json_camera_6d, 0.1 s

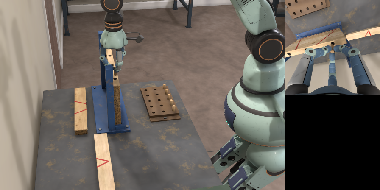R -98 -99 1268, -1 83 56, -57 45 -69, 7, tips 0 -11 146, 11 6 145, -10 5 145. Base. Camera 876, 1 -83 -56
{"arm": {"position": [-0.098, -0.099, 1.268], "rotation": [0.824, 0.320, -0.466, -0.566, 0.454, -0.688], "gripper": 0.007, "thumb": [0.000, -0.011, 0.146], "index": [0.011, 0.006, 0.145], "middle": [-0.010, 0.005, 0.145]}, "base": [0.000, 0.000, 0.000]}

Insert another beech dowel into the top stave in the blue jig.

{"arm": {"position": [-0.099, -0.097, 1.269], "rotation": [0.825, 0.321, -0.466, -0.566, 0.453, -0.689], "gripper": 0.000, "thumb": [0.000, -0.005, 0.142], "index": [0.003, 0.002, 0.141], "middle": [-0.003, 0.000, 0.141]}, "base": [0.000, 0.000, 0.000]}
